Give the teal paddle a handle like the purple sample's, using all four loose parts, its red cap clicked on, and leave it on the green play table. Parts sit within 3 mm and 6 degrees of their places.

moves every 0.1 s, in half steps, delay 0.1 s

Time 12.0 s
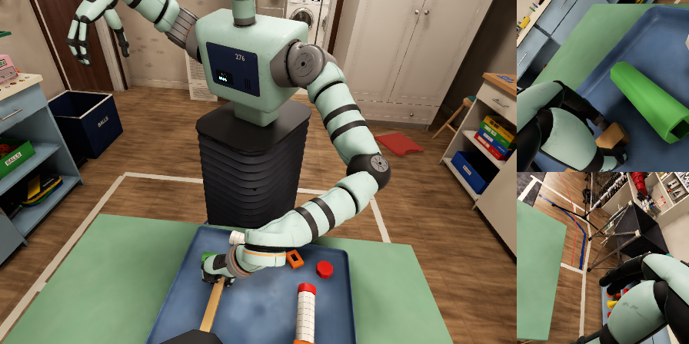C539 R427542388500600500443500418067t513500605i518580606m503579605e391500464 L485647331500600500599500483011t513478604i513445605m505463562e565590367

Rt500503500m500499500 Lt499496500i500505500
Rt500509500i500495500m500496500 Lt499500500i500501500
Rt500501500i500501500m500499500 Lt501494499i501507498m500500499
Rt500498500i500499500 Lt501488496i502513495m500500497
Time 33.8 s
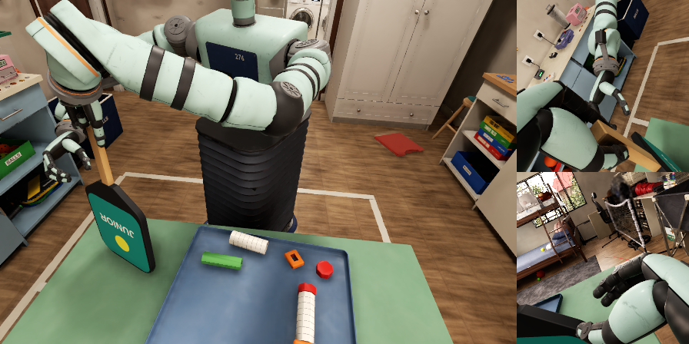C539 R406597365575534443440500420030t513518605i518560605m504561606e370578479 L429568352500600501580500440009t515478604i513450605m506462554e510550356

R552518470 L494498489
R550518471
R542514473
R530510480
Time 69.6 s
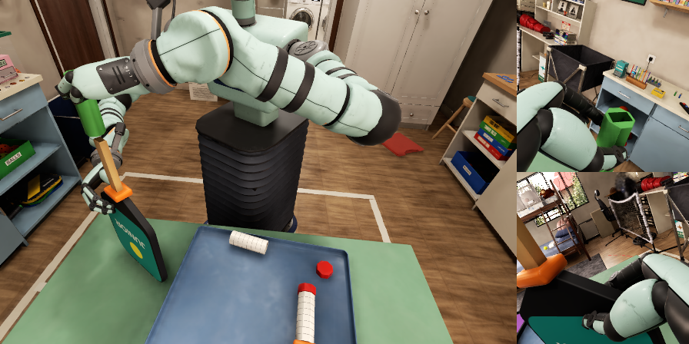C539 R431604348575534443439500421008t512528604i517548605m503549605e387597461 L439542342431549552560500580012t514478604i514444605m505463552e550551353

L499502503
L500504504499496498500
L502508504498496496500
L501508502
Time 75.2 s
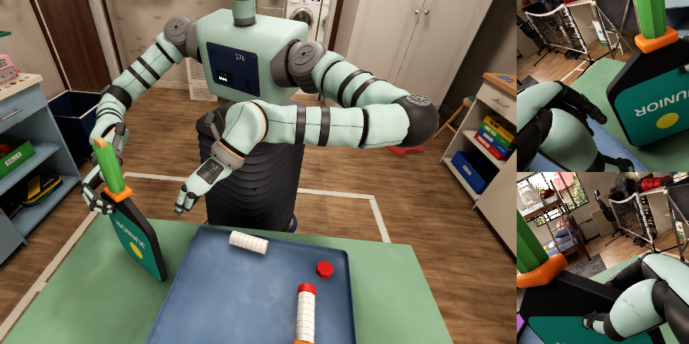C539 R431604348575534443439500421008t513528604i517548605m503549606e387597461 L472601346468593516544500590030t513491604i512431606m505464562e572555360

L547562520487492466500
L547564520487492466500
L547564520487492466500
L548562522487492466500
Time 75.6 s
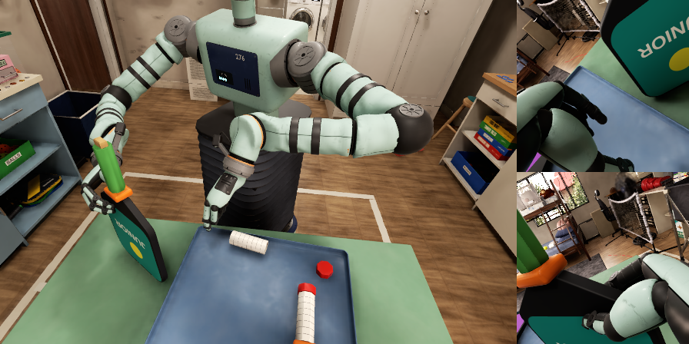C539 R431604348575534443439500421008t513528604i517548605m503549606e387597461 L484615350491600504539500592030t513491604i512431606m505464562e571559360

L549562520489492465500
L544560520489492467500
L539554518490492472500
L530542514492494477500
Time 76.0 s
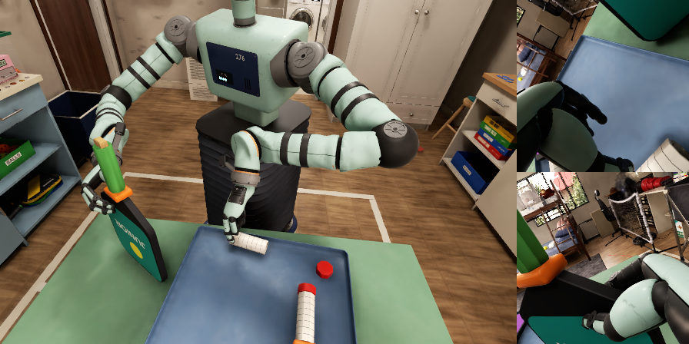C539 R431604348575534443439500421008t513528604i517548605m503549606e387597461 L495629354515599495533500594030t513491604i512431606m505464562e568567360

L521528509496496484500
L512514505498498492500
hold
hold
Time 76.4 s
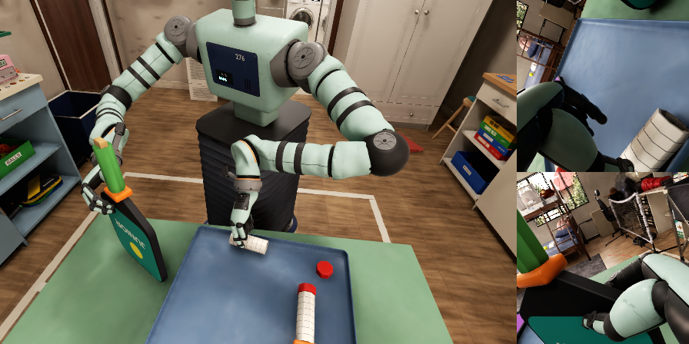C539 R431604348575534443439500421008t513528604i517548605m503549606e387597461 L499635355524597492531500595030t513491604i512431606m505464562e565573360

hold
L506506506499500498500
L514516509
L516522509
L514524509
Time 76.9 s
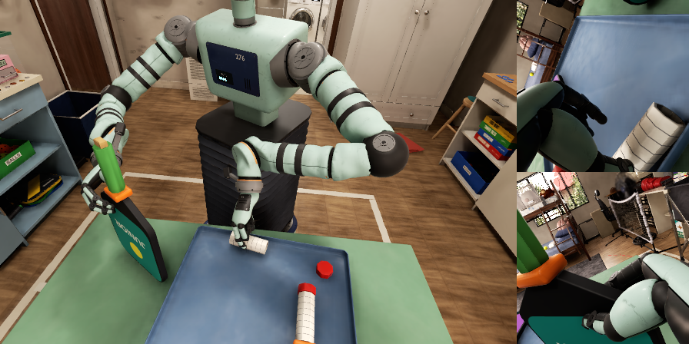C539 R431604348575534443439500421008t513528604i517548605m503549606e387597461 L501637356525596492531500595030t513491604i512431606m505464562e566574360

L507520505
L503516501
L499510498
L497502495
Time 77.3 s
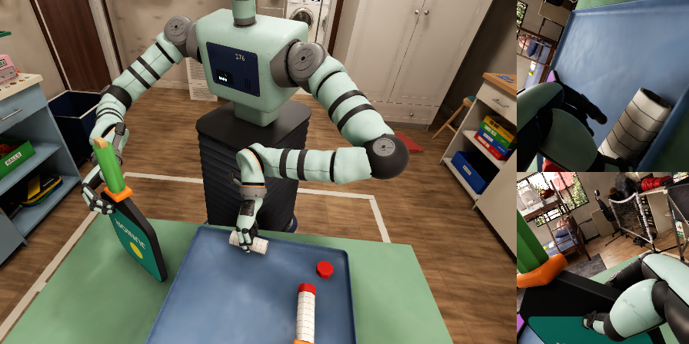C539 R431604348575534443439500421008t513528604i517548605m503549606e387597461 L503642357525596492531500595030t513491604i512431606m505464562e567576362

L497500490t500499500
L497500490
Rt503533483 L497498490
L495496491
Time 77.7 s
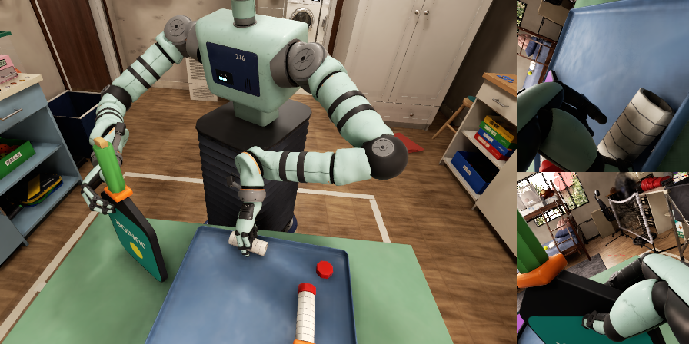C539 R431604348575534443439500421008t513528604i517548605m503549606e387597461 L502643354525596492531500595030t512491604i512431606m505464562e567576361

L496496493
L498496496
L499496498
hold
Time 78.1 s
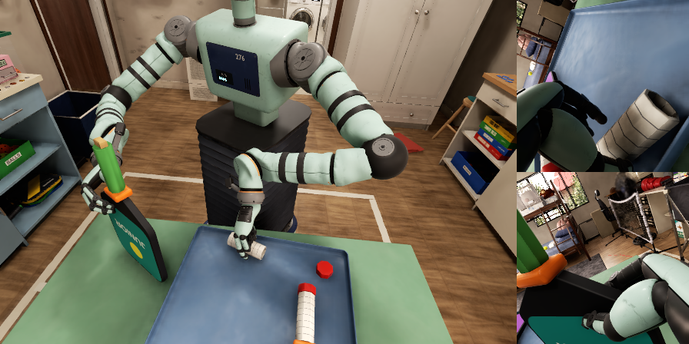C539 R431604348575534443439500421008t513528604i517548605m503549606e387597461 L502643353525596492531500595030t512491604i512431606m505464562e567576361

hold
hold
L500498504500508500500
L499498507500516500500
L499502507500520500500
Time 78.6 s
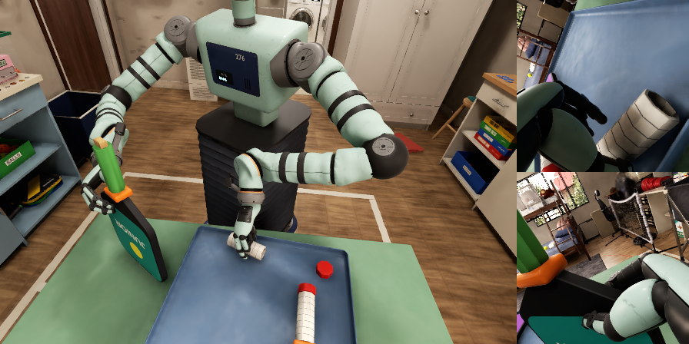C539 R431604348575534443439500421008t513528604i517548605m503549606e387597461 L501643353525596491535500594030t512490604i512431606m505464562e568575362

L501504506502520499500e507488501
L501506506500512500500
L499506503
L501504502
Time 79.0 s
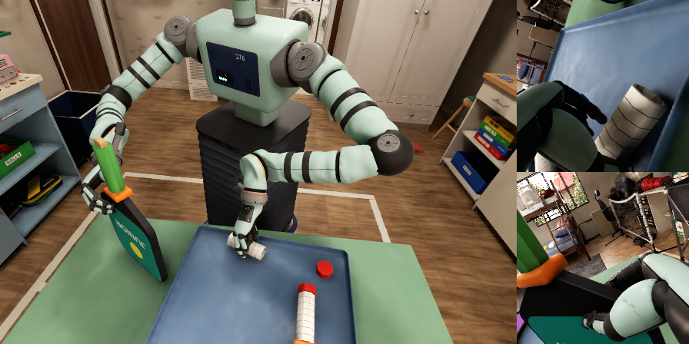C539 R431604348575534443439500421008t513528604i517548605m503549606e387597461 L501644354524596488545500589030t512490604i512431606m505464562e569574362

hold
hold
hold
Lt500495500i500505500
hold
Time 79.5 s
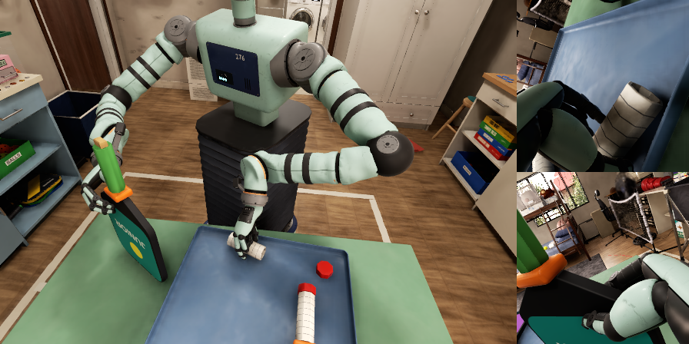C539 R431604348575534443439500421008t513528604i517548605m503549606e387597461 L502645354523596488545500589030t512490604i512432606m505464562e569574362

Lt500495500i500505500
Lt500496500i500506500
Lt500496500i500506500
Lt500496500i500507500
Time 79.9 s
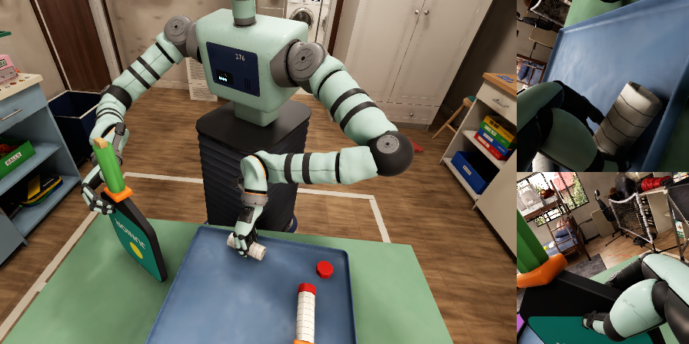C539 R431604348575534443439500421008t513528604i517548605m503549606e387597461 L502645354523596488545500589021t512485604i513439606m505464562e569574362

Lt501500500i500503500
Lt501493499i501509498m500500499
Lt501485497i502515496m500500497
Lt501480495i503519494
L498492501m500500497
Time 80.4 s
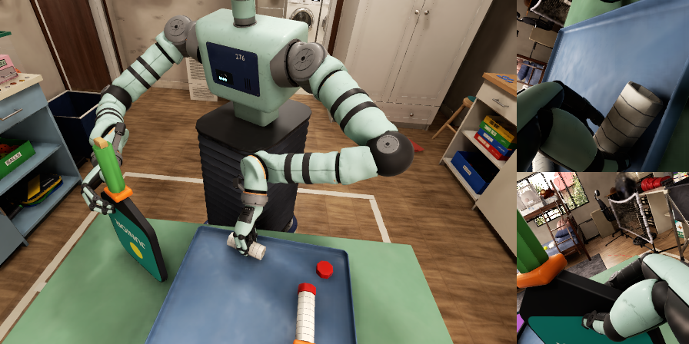C539 R431604348575534443439500421008t513528604i517548605m503549606e387597461 L502645354523596488545500589018t513483604i513442606m505464560e569574362

L498482501501500502500t502479495i503520494m500500497
L496464500503502505500
L490444498507502512500m500500497
L482428496510502519500
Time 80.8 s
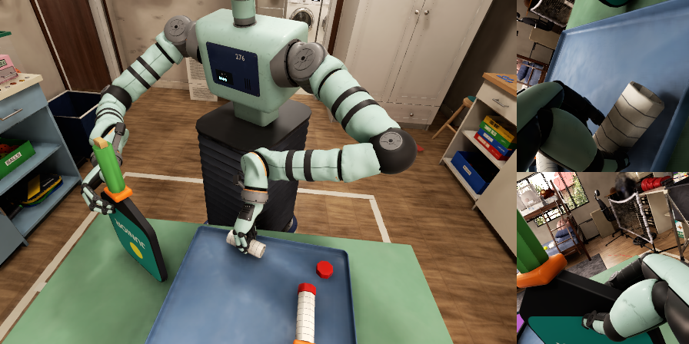C539 R431604348575534443439500421008t513528604i517548605m503549606e387597461 L501641354522597489545500589017t513483604i513442606m505464557e570572362

L472420494513504525500
L464416492515504528500t502480495m500500498
L461416491517504532500e517436507
L461416491517504532500e516442509
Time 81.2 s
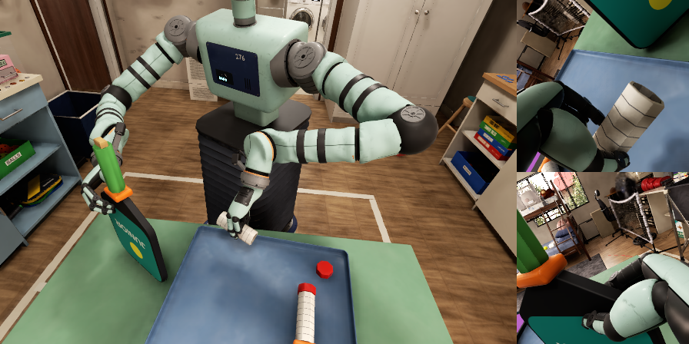C539 R431604348575534443439500421008t513528604i517548605m503549606e387597461 L495625353504600498547500588017t513483604i513442606m505464555e575559362

L460416489517504532500m500499499
L460418489519504531500
L459418490519504531500
L459418490517504532500
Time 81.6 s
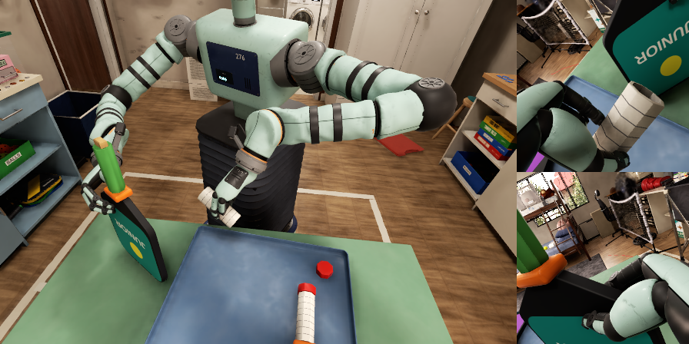C539 R431604348575534443439500421008t513528604i517548605m503549606e387597461 L484604350478597514550499586018t513483604i513442606m505463553e579546365

L460418489517504532500
L461418491519504531500
L460420492519504531500
L460420492519504531500
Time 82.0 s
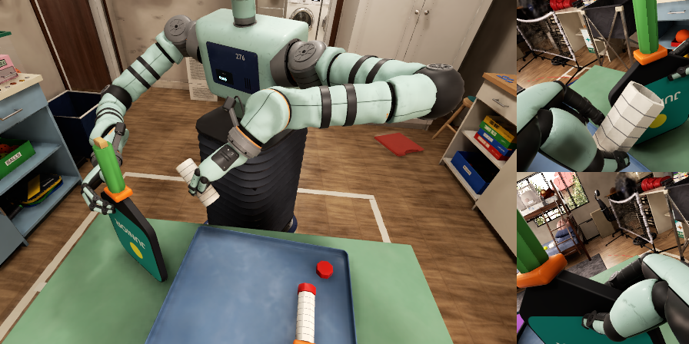C539 R431604348575534443439500421008t513528604i517548605m503549606e387597461 L474586349457586527553500585018t513483604i513442606m505463553e579543366

L460420492519504531500
L459420490519504531500
L459420490520504530500
L459422490518504529500
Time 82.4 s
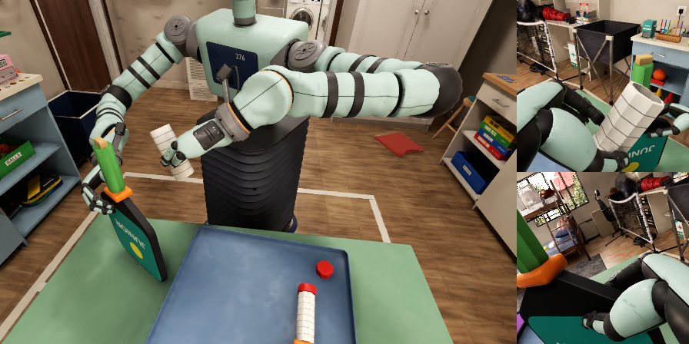C539 R431604348575534443439500421008t513528604i517548605m503549606e387597461 L466570347442571539556500583018t513483604i513442606m505463553e577543364

L457424491519502531500
L451434492520502530500
L443450490520504530500
L437468488519504528500
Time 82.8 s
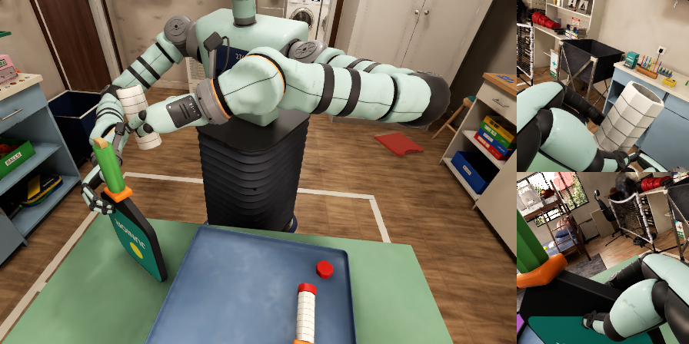C539 R431604348575534443439500421008t513528604i517548605m503549606e387597461 L455554345430550550558500582018t513483604i513442606m505463553e570546360

L435486489518502525500
L446498492512500519500
L464502496507500512500
L479500500504500507500
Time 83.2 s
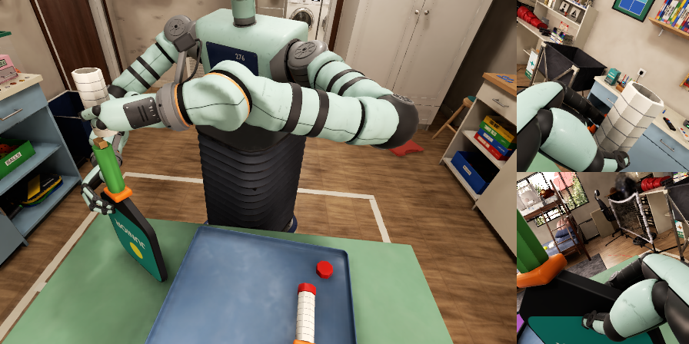C539 R431604348575534443439500421008t513528604i517548605m503549606e387597461 L442549342424530558560499580018t513483604i513442606m505463553e559554355

hold
hold
hold
hold
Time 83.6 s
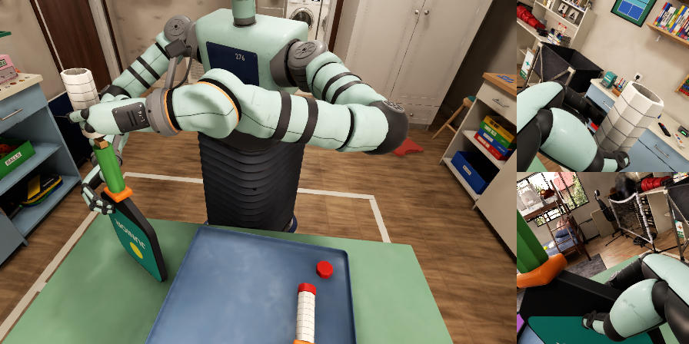C539 R431604348575534443439500421008t513528604i517548605m503549606e387597461 L439549342423526558560500580018t513483604i513442606m505463553e556556354

Ri499479490m500488494
L499500503
L499502503
L499506503502500499500
L500508504502498499500t503480495
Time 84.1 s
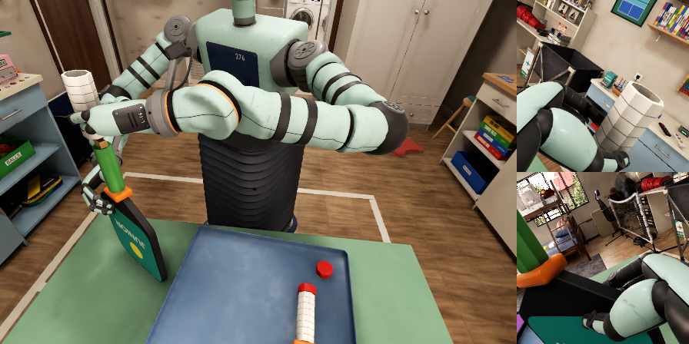C539 R431604348575534443439500421008t513528604i519548606m501549605e387597461 L439550342423526558560500580018t513483604i513442606m505463553e556556354

L500508504
L499506503
L499508503502500499500e497500499
L501508502
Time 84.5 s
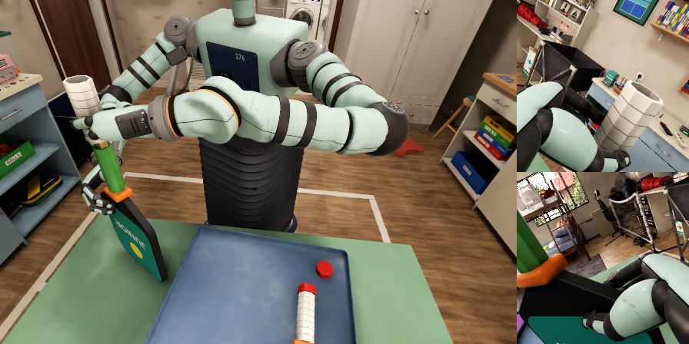C539 R431604348575534443439500421008t513528605i519548606m501549605e387597461 L439552342423526558559499580018t514483605i513442606m505463553e557557355

L501508502
L499508503
L499508503
L499508503
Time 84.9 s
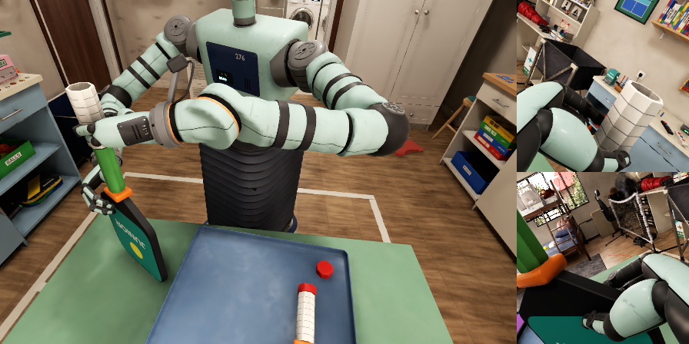C539 R431604348575534443439500421008t513528605i519548606m501549605e387597461 L439555342423526558559498580018t514483605i513442606m505463553e557557355

L499508503
L499506503
L501504502
L501504502
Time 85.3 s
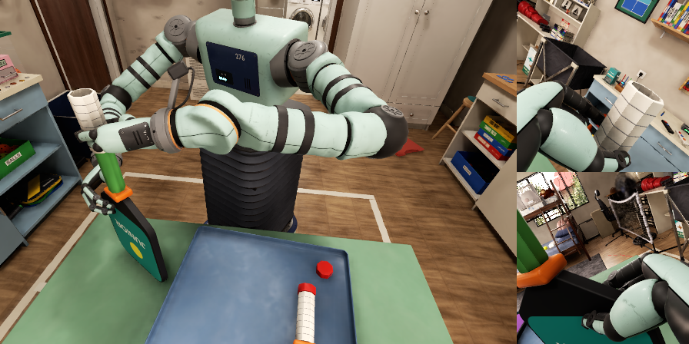C539 R431604348575534443439500421008t513528605i519548606m501549605e387597461 L439557342423526558559498580018t514483605i513442606m505463553e557559355

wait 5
L499496503
hold
hold
L500502504
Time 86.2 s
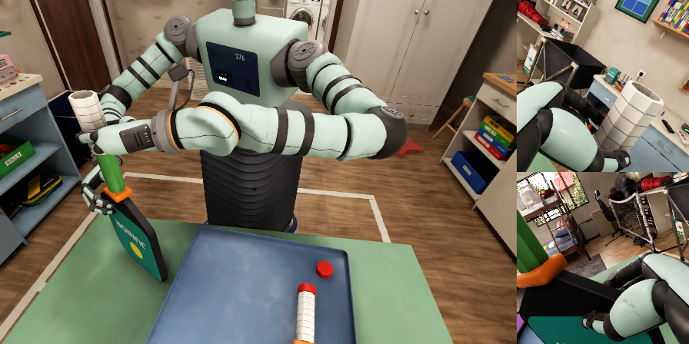C539 R431604348575534443439500421008t513528605i519548606m501549605e387597461 L439558342423526558559498580018t514483605i513442606m505463553e557559355

L500510504
L499520503498500501500
L499528503
L499536503
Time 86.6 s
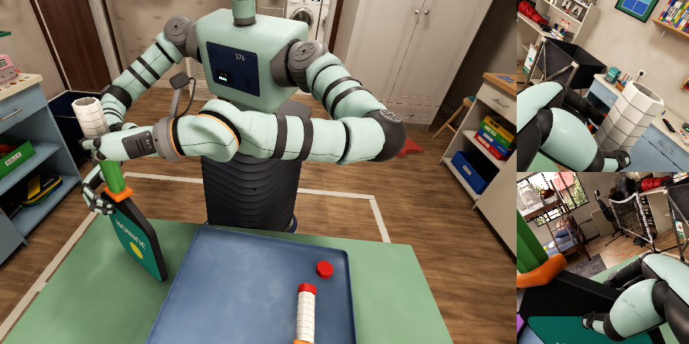C539 R431604348575534443439500421008t513528605i519548606m501549605e387597461 L439561342423526558559499580018t514483605i513442606m505463553e557561355

L499540503497502499500
L499542503
L499544503
L499540503
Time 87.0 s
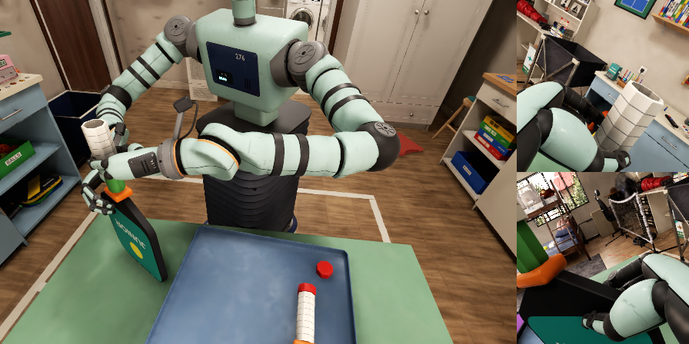C539 R431604348575534443439500421008t513528605i519548606m501549605e387597461 L439572342423527558560500580018t514483605i513442606m505463553e557569356

L499534503498500501500
Rt501532483i497479489m503487493 L499526503
L499516503
L499508503
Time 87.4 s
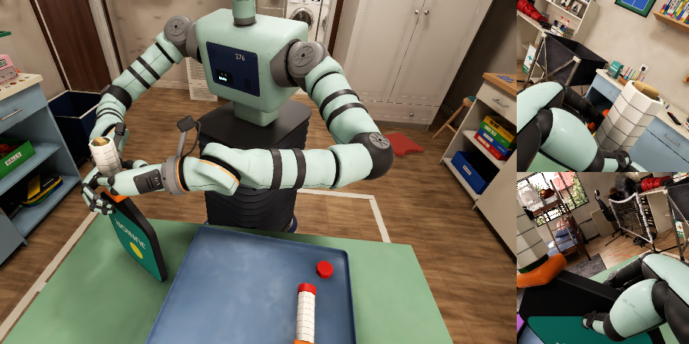C539 R431604348575534443439500421008t513528604i519548605m504549605e387597461 L439578342423527558560501580018t514483605i513442606m505463553e557573357

Rm500489494 L499502503
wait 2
Lt501485497i501515496
Lt500495499i500505499
Lt500501500i500499500
Lt500501500i501499500
Lt500502500i500498500
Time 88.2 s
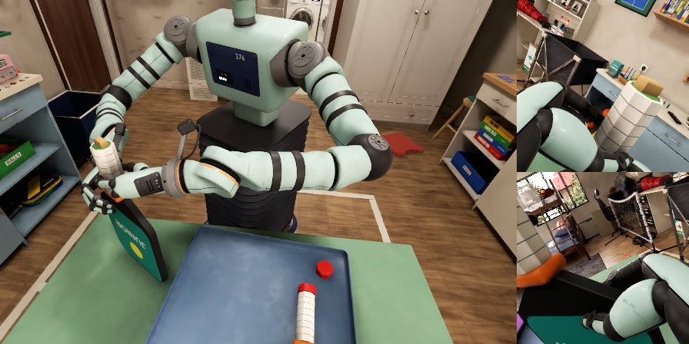C539 R431605348575534443439500421008t513528604i519548605m505549605e387597461 L439579342423527558560501580021t513485605i513440606m505463553e557574357

Lt500502500i500498500
Rt502532483 Lt500505500i500493500m500500501
Lt500509500i500489500m500501505
Lt500506500m500500505
Lm500500505
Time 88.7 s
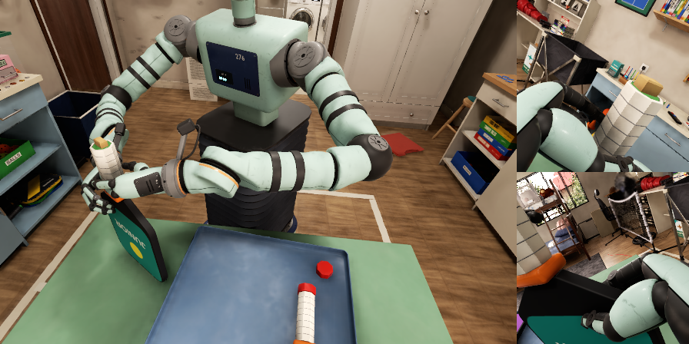C539 R431605348575534443439500421008t514528604i519548605m505549605e387597461 L439579342423527558560501580031t513491605i513431606m505464556e557574357

L503496501m500500505
L509494495
L519494490499502498500
L535496486494508494500m500500501
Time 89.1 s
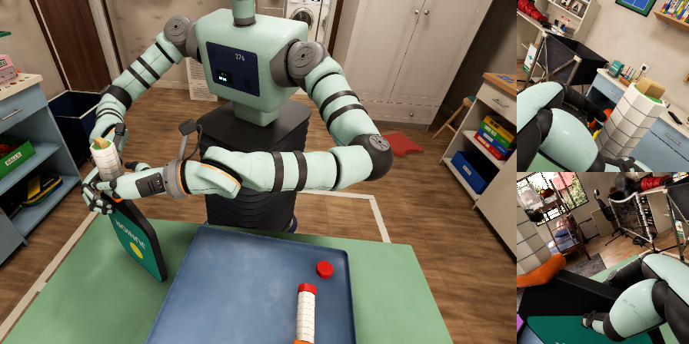C539 R431605348575534443439500421008t514528604i519548605m505549605e387597461 L440579341423527558560500580034t513493605i513428606m505464562e558574358

L552500484490512489500
L566514488485516485500
L573526493483520482500
L577534500480524479500
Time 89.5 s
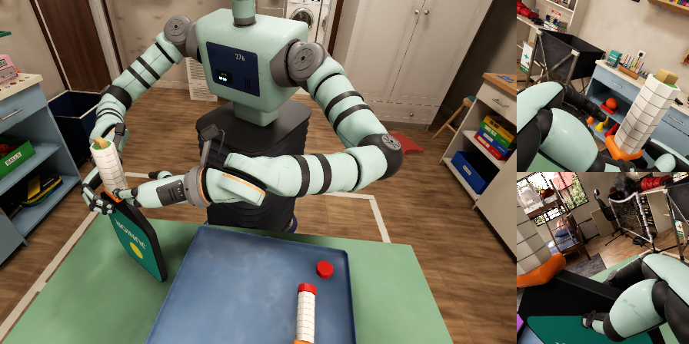C539 R431605348575534443439500421008t514528604i519548605m505549605e387597461 L455583338434541563569501572034t513493605i513428606m505464562e565575361

L579540504478524480500
L579542504478524480500i500501500
L578542506478526480500
L578542506476526481500
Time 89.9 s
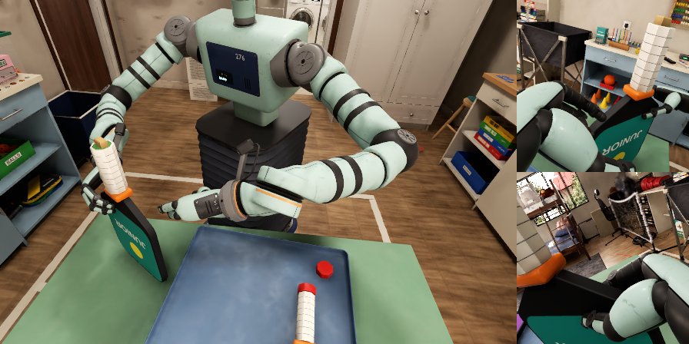C539 R431605348575534443439500421008t514528604i519548605m505549605e387597461 L471592338451558564580501560034t513493605i513428606m505464562e572574363

L578544506475524484500t499500500e533484515
L578544506475524484500
L578544506474524484500
L579542508473524487500
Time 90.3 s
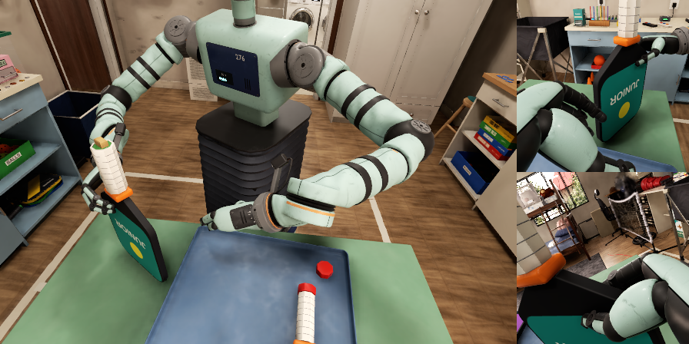C539 R431605348575534443439500421008t514528604i519548605m505549605e387597461 L489602339470575559590501544034t513493605i513429606m505464562e580570367

Rt503532484i497478489 L579544508473524487500
L579544508473524487500
L579544508471524488500
L579544508472524490500
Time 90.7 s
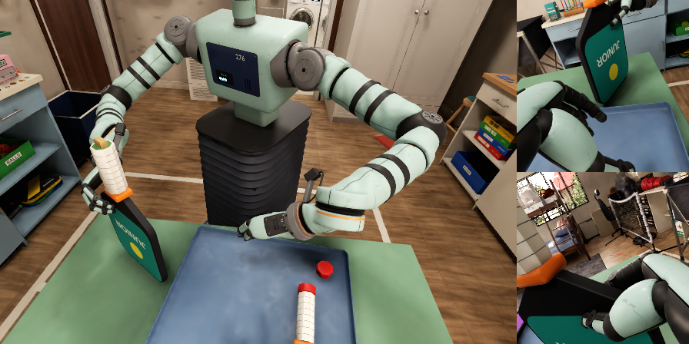C539 R431605348575534443439500421008t514528604i518548605m505549605e387597461 L509614340488589543597501525034t512493605i513429606m505464562e590567375

L580544510471524493500
L580544510471524493500
L580544510472524494500
L582544509471524497500
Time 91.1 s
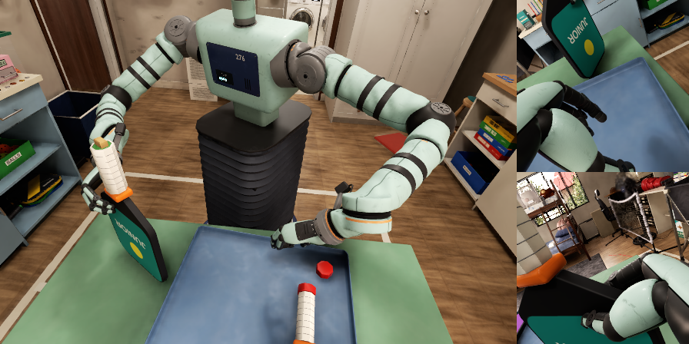C539 R431604348575534443439500421008t514528604i518548605m505549605e387597461 L525624340497596526600501510034t512493605i513429606m505464562e596566381

L580544510471524497500
L573542509474522498500
L561534509477518499500
L544524506484512499500
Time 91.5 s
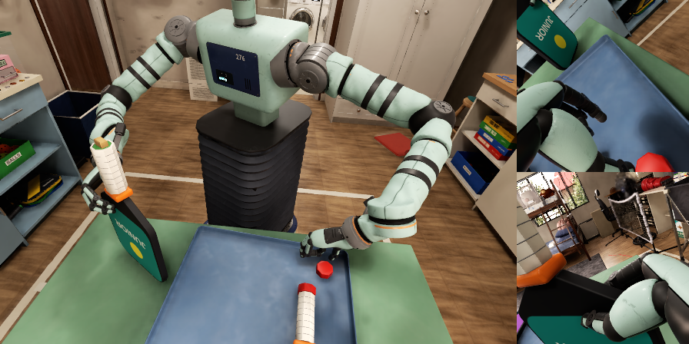C539 R431605348575534443439500421008t514528604i518548605m505549605e387597461 L544634341500600504600501491034t512493605i513429606m505464562e604570393

L527514504490508498500
hold
R499500503 L502498504
hold
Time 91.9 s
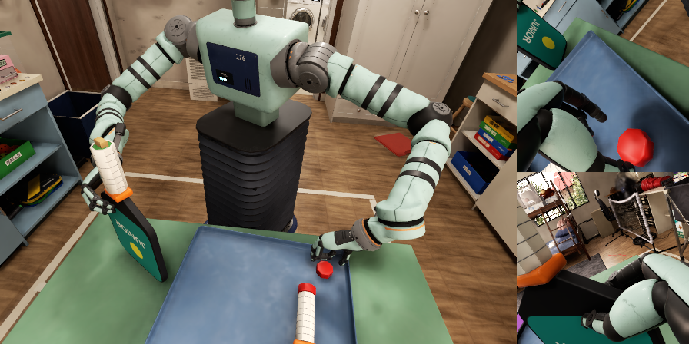C539 R431605348575534443439500421008t514528604i518548605m505549605e387597461 L547637341500600500599500487034t512493605i513429606m505464562e605572395

hold
L499502503
L499508503
L499516503
L502522504
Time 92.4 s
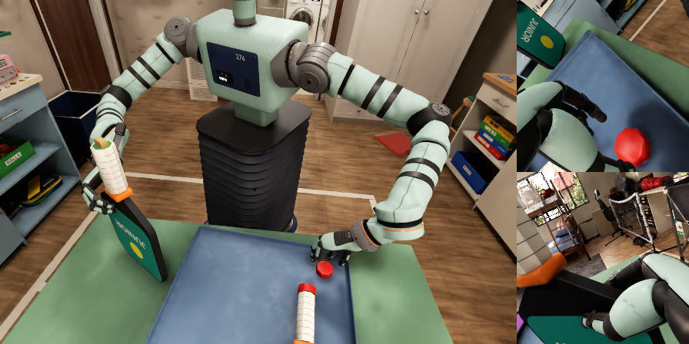C539 R431605348575534443439500421008t514528604i518548605m505549605e387597461 L547638341500600500599500487034t512493605i513429606m505464562e605572395

L502524504500498500500
L499522503
L499518503
L499512503
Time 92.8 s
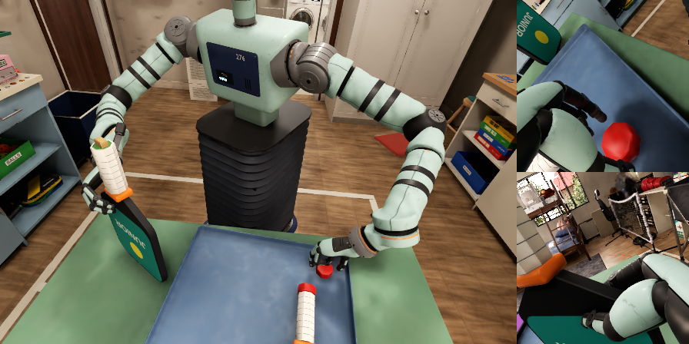C539 R431605348575534443439500421008t514528604i518548605m505549605e387597461 L548644342500600500599500488034t512493605i513429606m505464562e604577396

L499506503
hold
L501498502
hold
